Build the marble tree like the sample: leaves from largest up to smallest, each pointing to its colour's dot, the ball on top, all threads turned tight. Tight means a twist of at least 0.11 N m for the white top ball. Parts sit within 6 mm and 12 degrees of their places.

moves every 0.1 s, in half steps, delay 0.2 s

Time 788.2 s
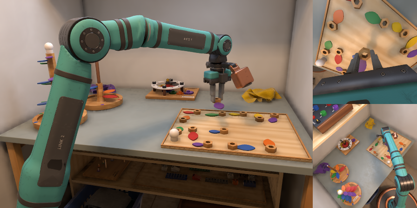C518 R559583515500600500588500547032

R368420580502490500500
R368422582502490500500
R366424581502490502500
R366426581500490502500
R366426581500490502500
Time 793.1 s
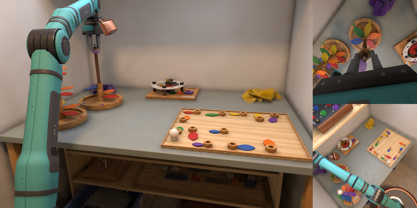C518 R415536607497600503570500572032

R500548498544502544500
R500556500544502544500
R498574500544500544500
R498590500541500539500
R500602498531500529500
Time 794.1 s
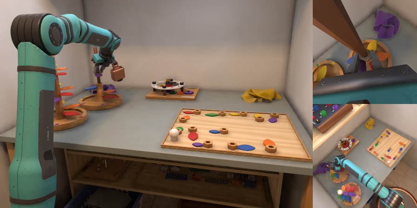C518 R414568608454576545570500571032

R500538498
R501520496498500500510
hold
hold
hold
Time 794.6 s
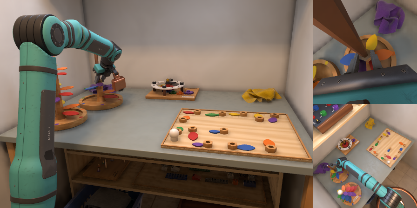C518 R415580608454577545570500571041

hold
hold
hold
hold
R498498500
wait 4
R511480486502500498500
R529462471
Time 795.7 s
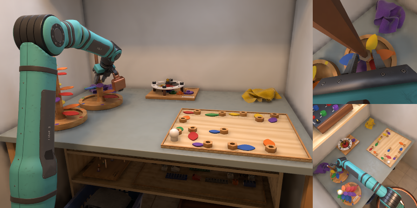C518 R414580608454577545570500571042

R555452442501502496500
R580458421497504495500
R604476400493506492500
R616492388490508492500
R626504382486510487500
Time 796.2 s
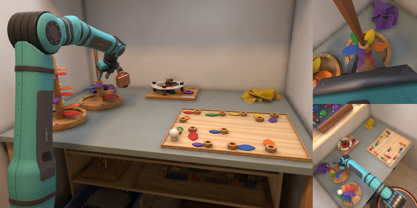C518 R424573599456578545571499570042

R629512378483510486500
R629516376481512484500
R629520376479512483500
R629522376479514481500
R629524376478514481500
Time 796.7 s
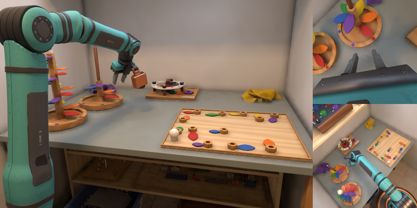C518 R450575575466585540576500565042

R629526376478514481500
R627526374475514482500
R627528374475514482500
R627530376475516482500
R627532376475516482500
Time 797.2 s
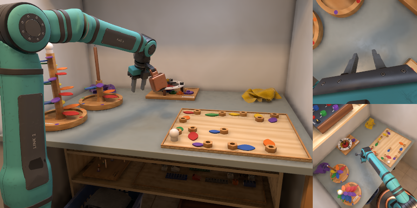C518 R477580549480594529582499558042

R627532376475514484500
R627532376474514486500
R625534376476512487500
R625538378478512487500
R622542379480510488500
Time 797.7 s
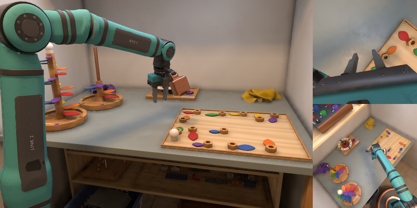C518 R503587524493599514587500549042

R614544388484510490500
R604544398485508493500
R581542419491506494500
R560538441495504497500
R534530464
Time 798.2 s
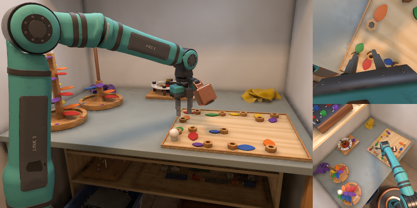C518 R527596501499600502590500543042

R516518483
R506508493
hold
hold
hold
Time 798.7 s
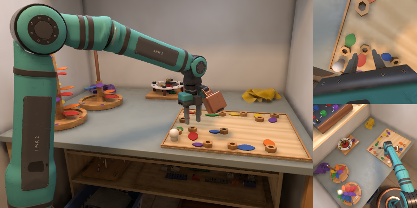C518 R534601495500600501591499542042

hold
hold
hold
R496498499
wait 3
R498518502
R496538501498500500500
R496546501
R496536499
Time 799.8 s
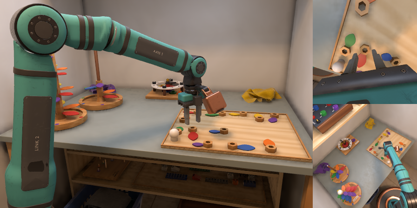C518 R533602495500600501591499542042

R498518500
R498506500500500500488
hold
R498498498
hold
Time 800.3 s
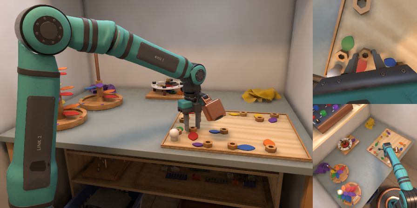C518 R533609496500600500591500542036

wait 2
R493476505
R483452515500500498500
R464422533502496498500
R446404550502490498500
R430396569500482500500
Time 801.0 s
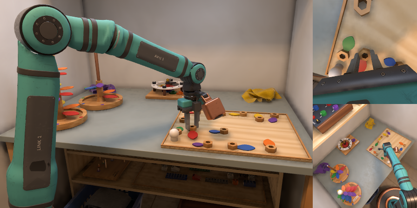C518 R533607496500600500591500542032

R417394580500476500500
R409396589500470500500
R404400592502468500500
R402402595502464500500
R399406597502462502500
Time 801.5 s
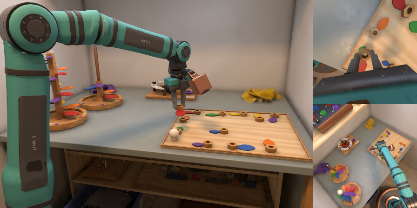C518 R519586510501600500585499553032

R399408599500458502500
R397412598500458502500
R396414600502456500500
R395416600502454500500
R394416602502452500500
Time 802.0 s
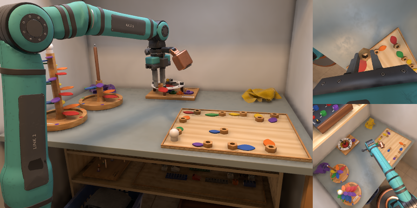C518 R499567530501600500567500574032

R394418602502452502500
R394420604502454502500
R394424604502454502500
R393424606500454500500
R393426606500454500500
